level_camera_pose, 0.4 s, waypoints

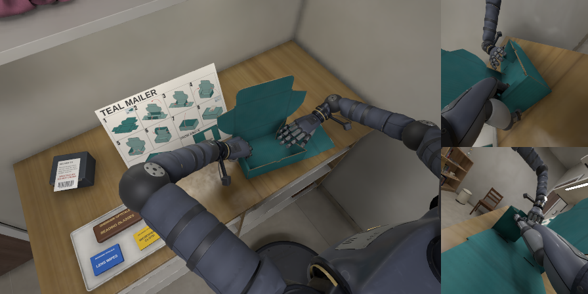R 290 874 521, -46 83 -30, -67 -55 -50, 30, tips 58 103 74, 27 144 97, 4 153 102, -18 145 97, -40 118 90. L 67 842 442, 5 97 24, -92 14 -37, 15, tips 15 -36 122, 21 -65 124, 4 -66 124, -12 -66 121, -28 -67 109. Base. Camera 870, -1 86 50, 100 1 0
R572719380454583470433445450030t500500500i500500500m500500500r500500500l500500500 L517710361505597524408514463015t500500500i500500500m500500500r500500500l500500500 B500500500

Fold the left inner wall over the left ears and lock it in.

R573721380456585471432447449027t498501500i502496503r500499501l501499499 L517711361505597524408514463019t500504501i500499500m500500501l500502500
